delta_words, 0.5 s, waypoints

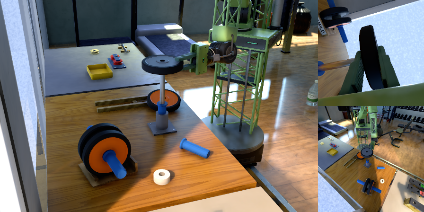R 64 395 1140, -79 1 -61, -1 -100 -1, 26. Base. Camera 664, 0 44 90, 100 -1 0

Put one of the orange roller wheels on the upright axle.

R down 92 tipaway 0 close 26 B500500500
